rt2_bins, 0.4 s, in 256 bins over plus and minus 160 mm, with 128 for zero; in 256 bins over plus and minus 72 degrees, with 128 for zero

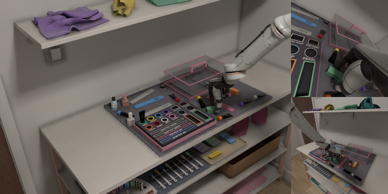R 601 -214 40, 0 1 -100, 64 -77 0, 26, tips 21 34 177, 21 99 178, 9 62 106, -14 57 94, -30 55 85. Base. Camera 179 1092 931, 45 -72 -52, -86 -51 -5

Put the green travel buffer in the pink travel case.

0 128 128 128 128 128 128 229 128 134 128 128 121 128 128 128 128 128 128 128 128 128 128 128 128 128
